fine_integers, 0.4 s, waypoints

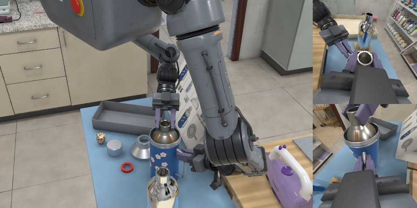R 202 -109 168, -8 90 -42, 100 9 0, 13. L 191 -30 252, -62 -64 -45, -72 70 0, 41. Base. Camera -444 -719 1030, 53 61 -59, 75 -66 -1
20175,-10881,16828,-14398,-15733,-9152,1278,19084,-2982,25216,8071,-19126,4975,4095,0,0,0

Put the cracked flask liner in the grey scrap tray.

20213,-10880,16808,-14304,-15688,-9191,0,19084,-2982,30216,8128,-19147,4970,2728,7,-12,5
